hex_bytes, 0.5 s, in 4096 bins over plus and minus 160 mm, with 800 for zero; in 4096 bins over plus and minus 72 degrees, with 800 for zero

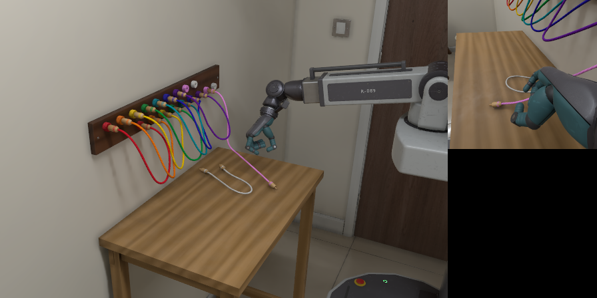R 144 686 1459, 26 89 -37, -94 15 -30, 11, tips 17 26 105, 18 69 105, 6 36 86, -9 31 78, -18 32 70. Base. Camera 784, 0 42 91, 100 -1 0

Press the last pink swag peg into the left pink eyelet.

8387A3B068B97C960AE17800800800800800800800800800800800800800800800800800800
